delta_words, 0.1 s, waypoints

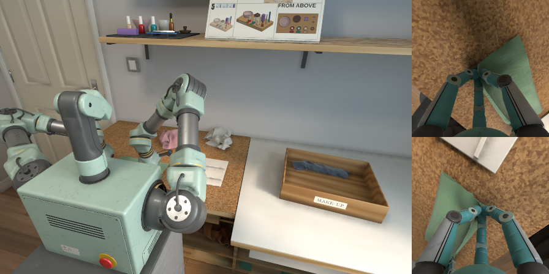R -225 638 828, 8 94 32, -24 34 -91, 0, tips 0 -7 147, 6 5 147, -5 6 148. L -453 641 888, 0 94 34, 24 -33 91, 0, tips 0 5 148, 5 -7 147, -6 -8 148. Base. Camera 666, 0 47 88, 100 -1 0

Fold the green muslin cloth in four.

R down 1 near 1 tipaway 0 open 3t500514493i485489489m515488489 L down 1 tipaway 0 open 4t500485492i487511490m516514489 B500500500
